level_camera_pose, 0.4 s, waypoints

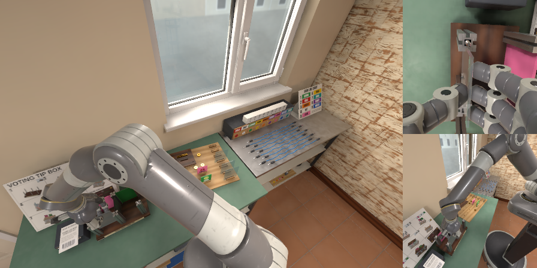R -466 770 255, -6 99 11, -46 -12 88, 0, tips 0 -13 175, 30 9 178, 0 9 177, -30 8 178. Base. Camera 963, 0 70 71, 100 0 0
R384693314494599511454488588000t500500500i500500500m500500500r500500500 B500500500

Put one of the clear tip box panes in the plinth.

R384704314494599510454488588000t500521489i500490496m500490496r500488494
